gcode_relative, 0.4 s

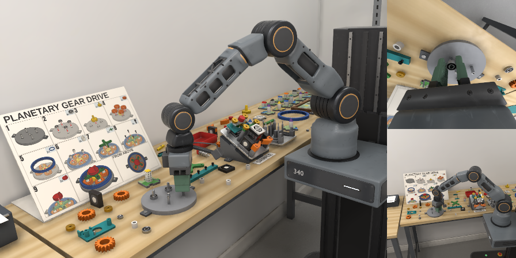R 556 -166 45, 0 -1 -100, 71 70 0, 21. Base. Camera 1126 551 482, -63 -72 -29, -74 67 -7

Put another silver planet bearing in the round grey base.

G91 G1 X0.0 Y0.0 Z4.4 A0.2 B0.0 C0.0 S35.7
